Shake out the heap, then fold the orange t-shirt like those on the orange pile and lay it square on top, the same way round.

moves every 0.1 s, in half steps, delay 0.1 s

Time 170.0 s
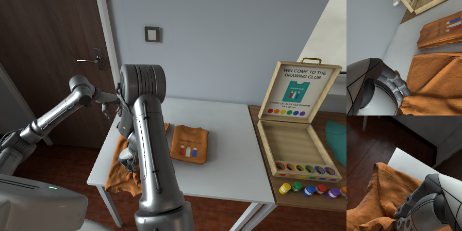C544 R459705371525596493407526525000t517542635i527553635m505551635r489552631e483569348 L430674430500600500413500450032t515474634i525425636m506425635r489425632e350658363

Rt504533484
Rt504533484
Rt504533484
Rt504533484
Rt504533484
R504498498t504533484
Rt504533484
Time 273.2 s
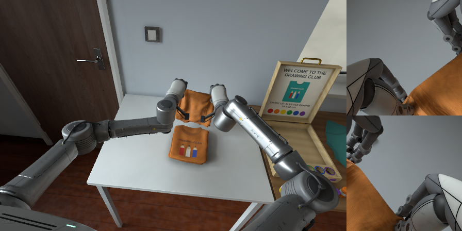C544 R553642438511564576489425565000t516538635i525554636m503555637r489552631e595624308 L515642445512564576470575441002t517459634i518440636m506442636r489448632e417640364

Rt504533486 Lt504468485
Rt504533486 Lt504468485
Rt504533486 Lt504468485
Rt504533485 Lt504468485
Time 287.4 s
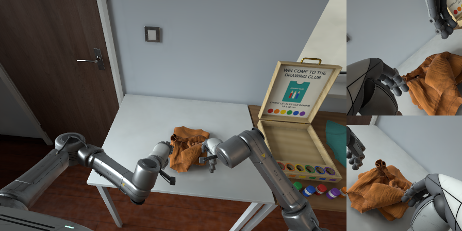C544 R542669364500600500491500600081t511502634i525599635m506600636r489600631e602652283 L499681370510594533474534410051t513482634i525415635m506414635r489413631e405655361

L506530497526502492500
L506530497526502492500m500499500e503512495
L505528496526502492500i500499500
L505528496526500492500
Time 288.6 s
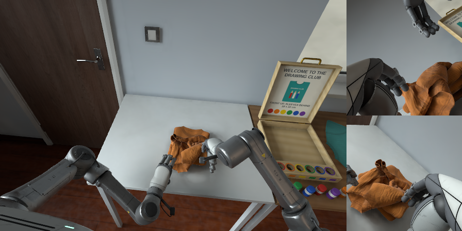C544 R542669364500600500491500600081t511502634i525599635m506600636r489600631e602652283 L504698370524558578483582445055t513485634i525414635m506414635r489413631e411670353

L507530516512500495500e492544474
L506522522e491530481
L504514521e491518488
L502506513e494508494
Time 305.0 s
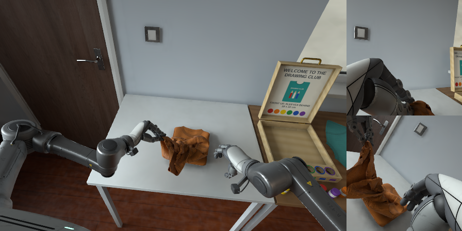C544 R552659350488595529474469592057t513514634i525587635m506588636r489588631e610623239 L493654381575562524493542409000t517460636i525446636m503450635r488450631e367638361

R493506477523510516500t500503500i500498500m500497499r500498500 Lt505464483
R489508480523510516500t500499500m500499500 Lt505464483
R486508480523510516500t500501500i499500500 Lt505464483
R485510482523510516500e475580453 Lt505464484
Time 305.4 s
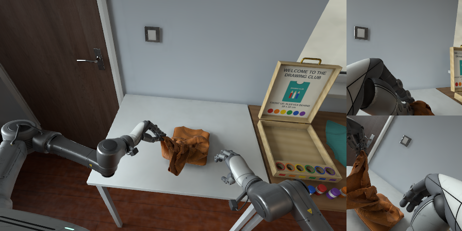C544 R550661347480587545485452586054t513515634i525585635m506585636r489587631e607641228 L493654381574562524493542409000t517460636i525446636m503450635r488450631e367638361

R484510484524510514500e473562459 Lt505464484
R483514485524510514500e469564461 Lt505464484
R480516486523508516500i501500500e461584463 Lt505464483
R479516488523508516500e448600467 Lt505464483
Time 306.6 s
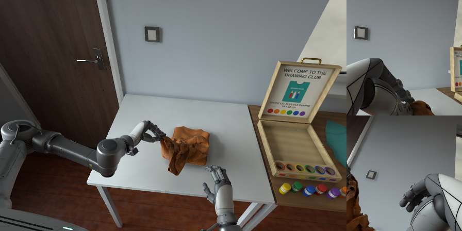C544 R538670344471546584521417552053t513516634i525585635m506585636r489587631e572689208 L493654381574562524494542409000t517460636i525446636m503450635r488450631e367638361

R467526497523510516500 Lt505464484
R467526497524510514500 Lt505464483
R466528499523508516500 Lt505464483
R465528500523508516500 Lt505464483
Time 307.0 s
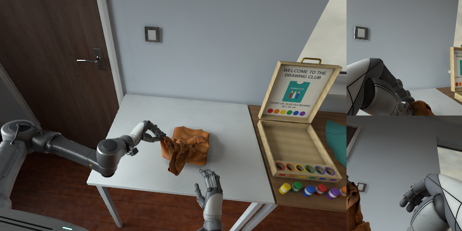C544 R532675344474527593534413535053t513516634i525585635m506585636r489587631e554700206 L493654381574562524494542409000t517460636i525446636m503450635r488450631e367638361

R462528501523508516500 Lt505464484
R460532502521508515500 Lt505464484
R450538506516506509500e448524518 Lt505464483
R446542510509504505500 Lt505464483
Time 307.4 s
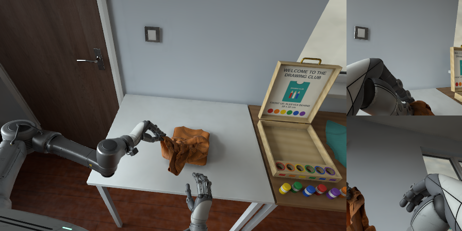C544 R524681344478509597545413519053t513516634i525585635m506585636r489587631e539707207 L493654381574562524494542409000t517460636i525446636m503450635r488450631e367638361

R446542512 Lt505464483
R453538512 Lt505464484
R464528509 Lt505464484
R475518506 Lt505464483
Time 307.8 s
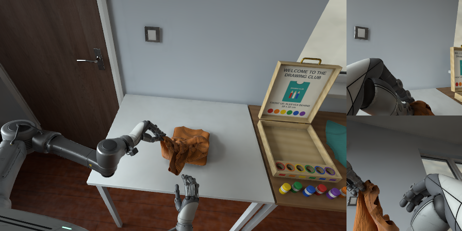C544 R514689347479506598547413516053t513516634i525585635m506585636r489587631e531710210 L493654381574562524494542409000t517460636i525446636m503450635r488450631e367638361

Lt505464483
Lt505464483
Lt505464484
Lt505464484
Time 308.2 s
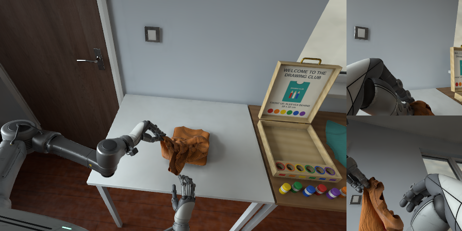C544 R511691348479507597547413516053t513516634i525585635m506585636r489587631e529711212 L493654381575562524494542409000t517460636i525446636m503450635r488450631e367638361

Lt505464483
Lt505464483
R501500498 Lt505464483
Lt505464484
R501498498 Lt505464484
Lt505464483
Lt505464483
Lt505464483
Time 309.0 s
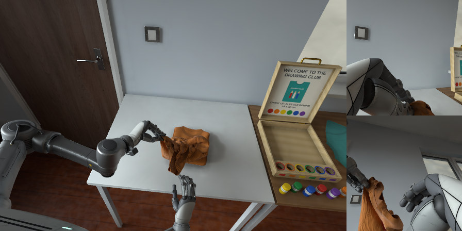C544 R512691348479507597547413516053t513516634i525585635m506585636r489587631e529711212 L493654381574562524494542409000t517460636i525446636m503450635r488450631e367638361

R500498504 Lt505464484
R501492519 Lt505464484
R501488533500498500500 Lt505464483
R502488540 Lt505464483
R503488541 Lt505464483
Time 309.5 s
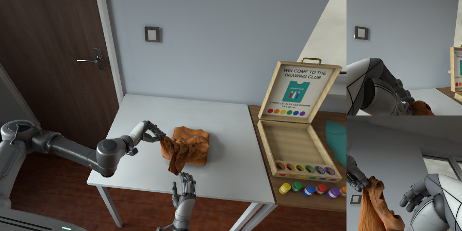C544 R512690352478507597547413517053t513516634i525585635m506585636r489587631e530713215 L493654381574562524494542409000t517460636i525446636m503450635r488450631e367638361

R502486540 Lt505464484
R501488533 Lt505464484
Lt505464483
R501496503 Lt505464483
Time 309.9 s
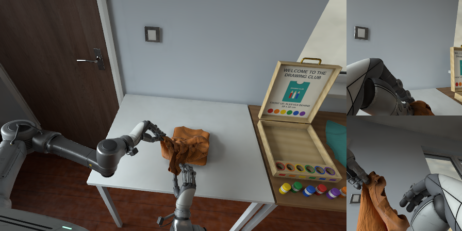C544 R513688361477507597546413517053t513516634i525585635m506585636r489587631e530716225 L493654381574562524494542409000t517460636i525446636m503450635r488450631e367638361

Lt505464483
Lt505464484
Rt500503500i500497500m500497500r500497500 Lt505464484
Rt501505500i500495500m500494500r500495500 Lt505464483
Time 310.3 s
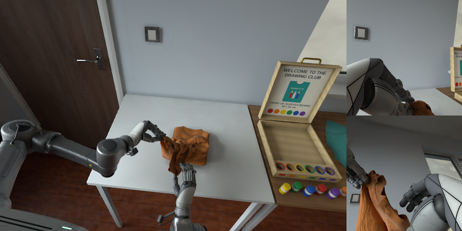C544 R513688361478507597547413517052t513516634i525585635m506585636r489586631e530716225 L493654381575562524494542409000t517460636i525446636m503450635r488450631e367638361

Rr500495500 Lt505464483
Rt501504500i500495500m500494500r500495500 Lt505464483
Rt501504500i500495500m500494500r500495500 Lt505464484
Ri500495500m500494500r500495500 Lt505464484
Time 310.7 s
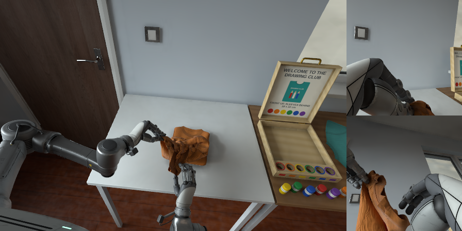C544 R513688361478507597547413517040t514522634i525578635m506577636r489579631e530716225 L493654381574562524494542409000t517460636i525446636m503450635r488450631e367638361

Rt501504500i500495500m500494500r500495500 Lt505464483
Rt501504500i500496500m500494500r500495500 Lt505464483
Rt501504500i500496500m500494499r500495500 Lt505464483
Rt501504500i500496500m500494499r500495500 Lt505464484
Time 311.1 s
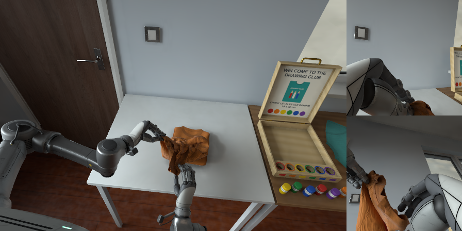C544 R513688361478507597547413517028t515527634i525573635m506569636r489573631e530716225 L493654381574562524494542409000t517460636i525446636m503450635r488450631e367638361

Rt501504500i500496500m500495500r500495500 Lt505464484
Rt501504500i500495500m500496500r500495500 Lt505464483
Rt501504500i500495500m500496500r500495500 Lt505464483
Rt501504500i500495500m500495500r500495500 Lt505464483
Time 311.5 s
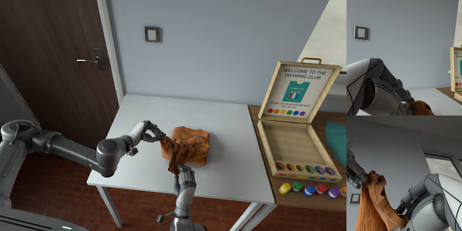C544 R513688361478507597547413517018t515531634i525567635m506564635r489567631e530716225 L493654381574562524494542409000t517460636i525446636m503450635r488450631e367638361

Rt501504500i500495500m500495500r500495500 Lt505464484
Rt501504500i500495500m500495500r500495500 Lt505464484
Rt501504500i500495500m500495500r500495500 Lt505464483
Rt501504500i500495500m500495500r500495500 Lt505464483
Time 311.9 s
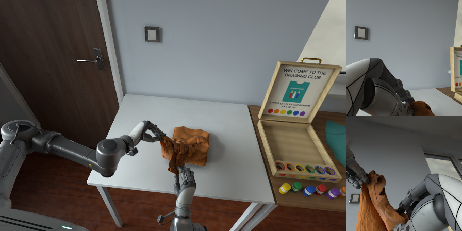C544 R513688361478507597547413517009t516535634i525562635m506558635r489561631e530716225 L493654381574562524494542409000t517460636i525446636m503450635r488450631e367638361

Rt501504500i500495500m500495500r500495500 Lt505464483
Rt501504500i500495500m500495500r500495500 Lt505464484
Rt501505500i500494499r500494500 Lt505464484
Rt501506500i499494499 Lt505464483
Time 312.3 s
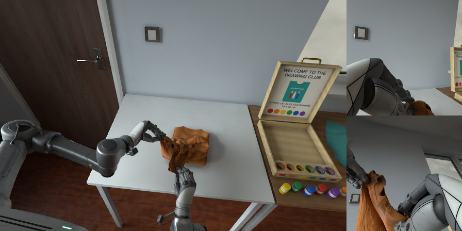C544 R513688361478507597547413517002t516537635i525556636m506554636r489555632e530716225 L493654381575562524494542409000t517460636i525446636m503450635r488450631e367638361

Lt505464483
Rt502514496i498494498m500494497 Lt505464483
Rt503526490i496487494m499491495 Lt505464484
Rt505536483i495481491m499487493 Lt505464484
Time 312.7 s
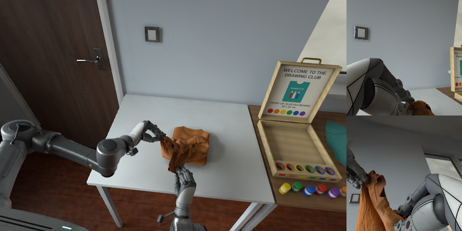C544 R513688361478507597547413517000t516538636i525554636m507554637r489551632e530716225 L493654381574562524494542409000t517460636i525446636m503450635r488450631e367638361

Rt504535484 Lt505464483
Rt504534484 Lt505464483
Rt504533484 Lt505464483
Rt504533484 Lt505464484
Rt504533484 Lt505464484
Rt504533485 Lt505464483
Rt504533485 Lt505464483
Rt504533485 Lt505464483
Rt504533485 Lt505464484
Rt504533485 Lt505464484
Rt504533485 Lt505464483
Rt504533485 Lt505464483
Rt504533485 Lt505464483
Rt504533485 Lt505464484
Rt504533485 Lt505464484
Rt504533485 Lt505464483
Rt504533485 Lt505464483
Rt504533485 Lt505464483
Rt504533485 Lt505464484
Rt504533485 Lt505464484
Rt504533485 Lt505464483
Rt504533485 Lt505464483
Rt504533485 Lt505464483
Rt504533485 Lt505464484
Rt504533485 Lt505464484
R500498500t504533485 Lt505464483
R504494500496498500500t504533485 L501496498t505464483
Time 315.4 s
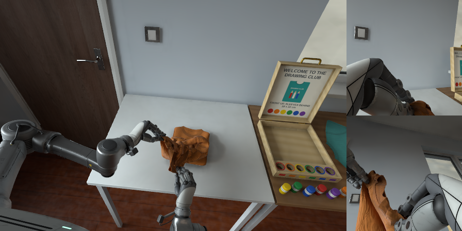C544 R513688361478507597547413517000t517540635i525554636m508554637r489551632e530716225 L493654381574562524494542409000t517460636i525446636m503450635r488450631e367638361

R511490502492496498500t504533485 L500496500498500499500t505464483
R517484503488496497500t504533485 L502494501t505464484
R522478506486494496500t504533485 L502492501497500501500t505464484
R524472510483494497500t504533485 L503488502t505464483
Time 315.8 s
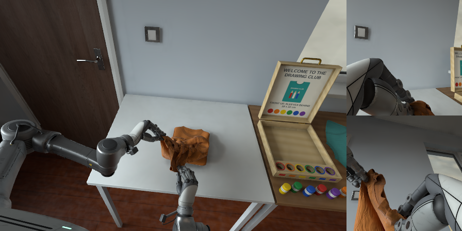C544 R515686362476512596545414522000t517540635i525554636m508554637r489551632e532715225 L493654382575562523494541409000t517460636i525446636m503450635r488450631e367638361

R528468512481494496500t504533485 L503488502t505464483e504480505
R528466512480494495500t504533485 L503486502499500502500t505464483e504480505
R528464512480492495500t504533485 L502484504497500501500t505464484e502482504
R525462512480492495500t504533485 L502484504497500501500t505464484
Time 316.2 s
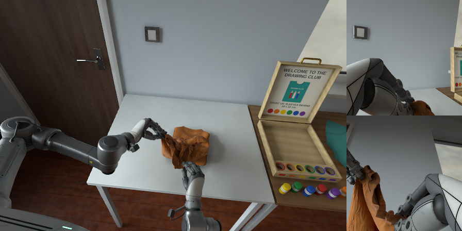C544 R521680364471527592541417538000t517540635i525554636m508554637r489551632e540714229 L494652383574563522493540409000t517460636i525446636m503450635r488450631e368634362

R524460514480492495500t504533485e536500545 L502484504497500501500t505464483
R523458516480494495500t504533485e544496551 L502484504t505464483
R525456517480494495500t504533485e549492559 L502482504497500501500t505464483
R527454518480494495500t504533485e548488568 L501480505t505464484
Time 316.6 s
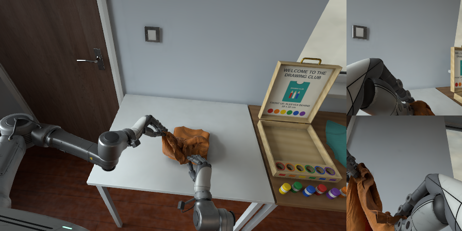C544 R525674367467540586536422550000t517540635i525554636m508554637r489551632e546714236 L495649384574564521493538408000t517460636i525446636m503450635r488450631e369631362

R526452520480492495500t504533485e553484575 L501478505499500502500t505464484
R523450520480492495500t504533485 L501478505499500502500t505464484
R523448520480492495500t504533485 L501476505497500501500t505464483
R522444522480494495500t504533485 L501474505497500501500t505464483
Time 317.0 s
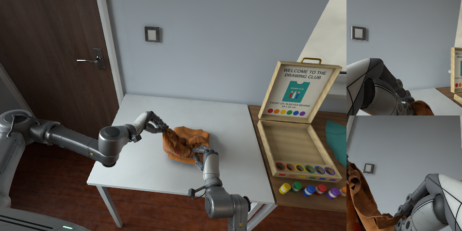C544 R531664372464554576530430565000t517541635i525554636m508554637r489551632e561708254 L495645385573565520493537407000t517460636i525446636m503450635r488450631e369626363

R519444523480494495500t504533485 L501474505497500501500t505464483
R517442522480492495500t504533485 L500474507t505464484
R515442523481492493500t504533485e558436587 L500472507497500501500t505464484
R513442521481494493500t504533485e551432588 L501472505t505464483
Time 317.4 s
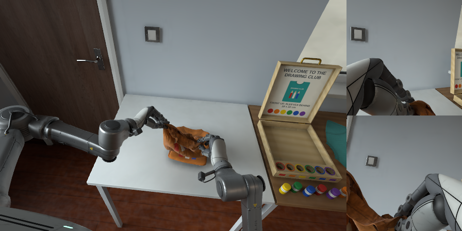C544 R535653376462566565524440576000t517541635i525554636m508554637r489551632e575697272 L496640387573566519492535407000t517460636i525446636m503450635r488450631e370622363

R510442522480494495500t504533485e545428585 L502472504497500501500t505464483
R510440522480492495500t504533485e543420581 L501470505t505464483
R511438525480492495500t504533485e538416578 L501468505497500501500t505464484
R509438524480492495500t504533485e531414574 L500468504t505464484
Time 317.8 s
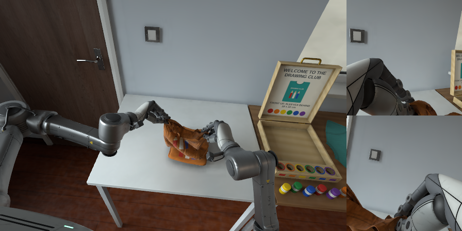C544 R538644380461575554519449584000t517541635i525554636m508554637r489551632e582685284 L497635389573567517492533406000t517460636i525446636m503450635r488450631e370618364

R507436523480494495500t504533485e523414571 L500466504t505464484
R506436522480494495500t504533485e515414569 L500464504499500502500t505464483
R504436521481494493500t504533485e511414564 L499462506497500501500t505464483
R502436520484494495500t504533485e502424559 L500458507t505464483
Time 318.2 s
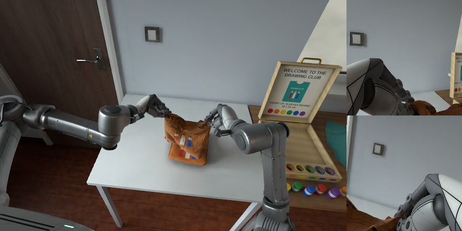C544 R540632385462583540513462592000t517541635i525554636m508554637r489551632e588668299 L498629390572567516492532406000t517460636i525446636m503450635r488450631e371612363

R500436516488494497500t504533485 L498454508t505464484
R499434513t504533485 L498446508t505464484e501458494
R497434512t504533485 L497440510t505464483e501450491
R497436510t504533485 L497434510t505464483
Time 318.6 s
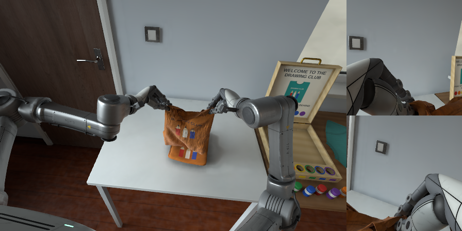C544 R541619389462587530508471595000t517541635i525554636m508554637r489551632e588652309 L498620392572567516492531405000t517460636i525446636m503450635r488450631e371604363

R497438510503502499500t504533485 L495434509t505464483
R495438509t504533485 L495434509t505464484
R493438508t504533485e487454530 L494434510t505464484
R490438508t504533485e483454532 L491434511t505464484
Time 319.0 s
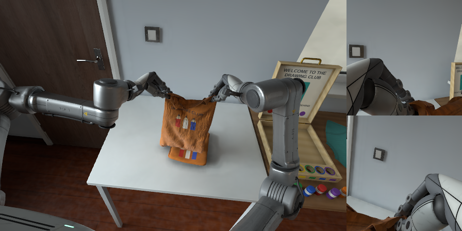C544 R540605391462587531509470595000t517541635i525554636m508554637r489551632e587639316 L498605395572567516492531405000t517460636i525446636m503450635r488450631e371593360

R485438510t504533485e481452533 L485436510t505464483
R479440508t504533485e483446529 L476440509t505464483
R470440508t504533485e492440518 L468442507t505464483
R463446508t504533485e491440516 L461444507t505464484
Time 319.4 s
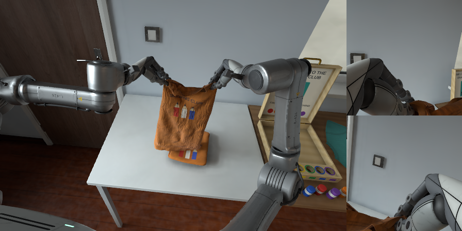C544 R537593394462587531509470595000t517541635i525554636m508554637r489551632e584628321 L494593398572567516492531405000t517460636i525446636m503450635r488450631e368585356

R454450508t504533485 L457450507t505464484
R448460506t504533485 L447460508t505464484
R440474507t504533485 L439476508t505464483
R436486506t504533485 L436486506t505464483e451498473
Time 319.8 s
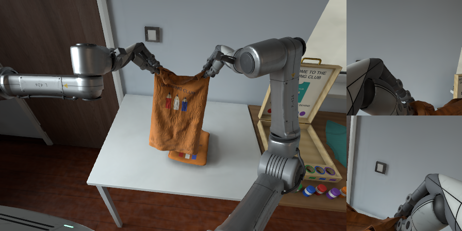C544 R530584396463587531509470595000t517541635i525554636m508554637r489551632e581620325 L487584399572567516492531405000t517460636i525446636m503450635r488450631e362582353

R433494503t504533485 L435494504t505464483e450498471
R434498501t504533485 L434498501t505464484
R434498501t504533485 L434500501499500502500t505464484
R433498503t504533485e462494529 L433498503t505464483
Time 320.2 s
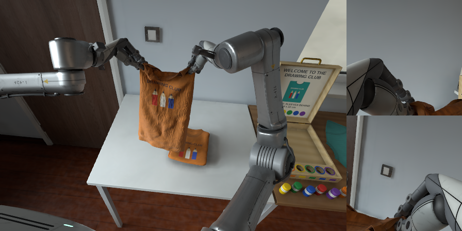C544 R517583397463587532509470595000t517541635i525554636m508554637r489551632e575617330 L474583401572567516492531405000t517460636i525446636m503450635r488450631e351581347

R433498503t504533485e459494530 L432496504t505464483
R433498503t504533485e457496530 L433498503t505464483
R436498502t504533485e459494527 L435500504t505464484
R436500502t504533485 L436500502t505464484
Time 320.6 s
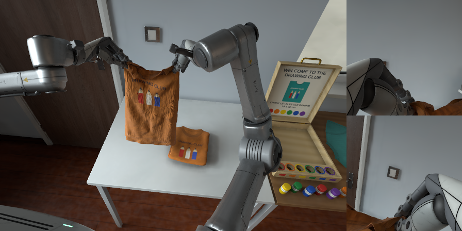C544 R503583398463587532509470595000t517541635i525554636m508554637r489551632e568615336 L460583402572568516492531405000t517460636i525446636m503450635r488450631e341582339

R436504502t504533485 L436502502t505464483
R438504503t504533485 L436504502t505464483
R441508502t504533485 L441510502t505464483
R448512502t504533485 L448512502t505464484
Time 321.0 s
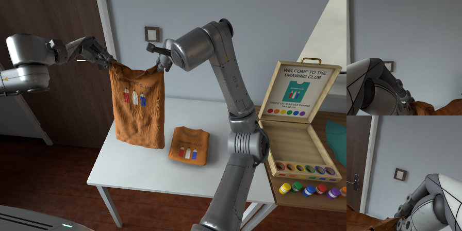C544 R488584400463587532509470595000t517541635i525554636m508554637r489551632e558613341 L445584403572568516492531405000t517460636i525446636m503450635r488450631e330585330

R456512500t504533485e470510515 L457512502t505464484
R468508500t504533485 L468508500t505464483
R480504498t504533485 L480504498t505464483
Rt504533485 L492500498t505464483
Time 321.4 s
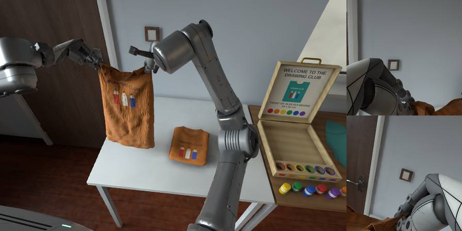C544 R480586400463587532509470595000t517541635i525554636m508554637r489551632e554613343 L437586404572568515492530405000t517460636i525446636m503450635r488450631e326586325

Rt504533485 Lt505464484
R504498498t504533485 Lt505464484
Rt504533485 Lt505464483
Rt504533485 Lt505464483
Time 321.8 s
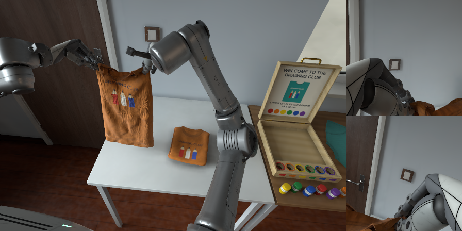C544 R479587400463587532509469595000t517541635i525554636m508554637r489551632e553613344 L436587404572568515492530405000t517460636i525446636m503450635r488450631e325586324

Rt504533485 Lt505464483
Rt504533485 L505496496t505464484
R505496496t504533485 Lt505464484
Rt504533485 Lt505464483
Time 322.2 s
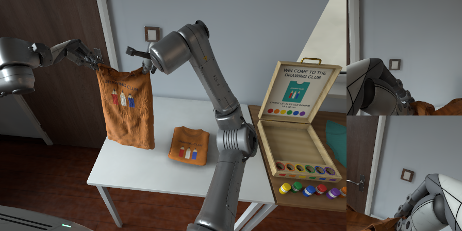C544 R478587400463587532509469595000t517541635i525554636m508554637r489551632e553613344 L436587404572568515492530405000t517460636i525446636m503450635r488450631e325586325

Rt504533485 Lt505464483
Rt504533485 Lt505464483
Rt504533485 Lt505464484
Rt504533485 Lt505464484
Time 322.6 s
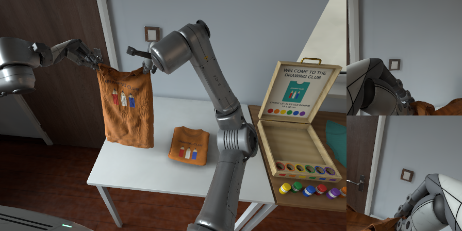C544 R479586400463587532509469595000t517541635i525554636m508554637r489551632e554613344 L436586404572568515492530405000t517460636i525446636m503450635r488450631e325586325

Rt504533485 Lt505464483
Rt504533485 Lt505464483
Rt504533485 Lt505464483
Rt504533485 Lt505464484
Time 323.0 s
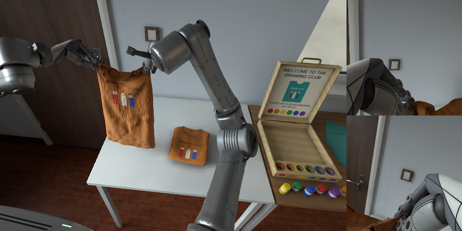C544 R479586400463587532509469595000t517541635i525554636m508554637r489551632e554613344 L436586404572568515492530405000t517460636i525446636m503450635r488450631e325586325

Rt504533485 Lt505464484
Rt504533485 Lt505464483
Rt504533485 Lt505464483
Rt504533485 Lt505464483
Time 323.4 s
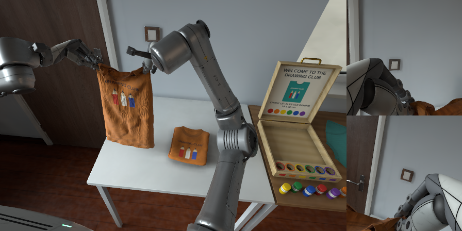C544 R479586400463587532509469595000t517541635i525554636m508554637r489551632e554613344 L436586404572568515492530405000t517460636i525446636m503450635r488450631e325586325

Rt504533485 Lt505464484
Rt504533485 Lt505464484
Rt504533485 Lt505464483
Rt504533485 Lt505464483
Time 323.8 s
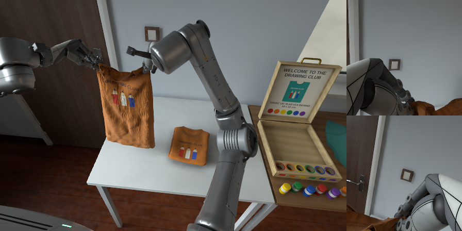C544 R479586400463587532509469595000t517541635i525554636m508554637r489551632e554613344 L436586404572568515492530405000t517460636i525446636m503450635r488450631e325586325

Rt504533485 Lt505464483
Rt504533485 Lt505464484
Rt504533485 Lt505464484
R502498501t504533485 L502498501t505464483
R501498510t504533485 L501498510t505464483
